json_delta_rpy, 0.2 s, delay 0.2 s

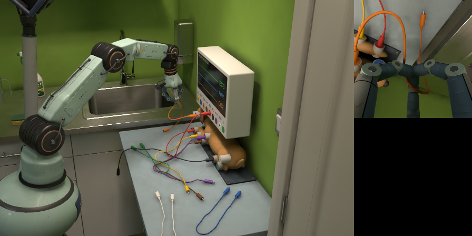R 554 377 157, 14 7 -99, 0 100 7, 0, tips 0 -7 133, 7 4 134, -5 3 134. Camera 130 -1302 887, 23 88 -43, 97 -25 -1

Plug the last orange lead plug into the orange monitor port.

{"arm": {"position": {"x": -12.4, "y": -6.7, "z": 21.3}, "rotation": {"roll": -0.9, "pitch": 1.4, "yaw": 0.0}}}
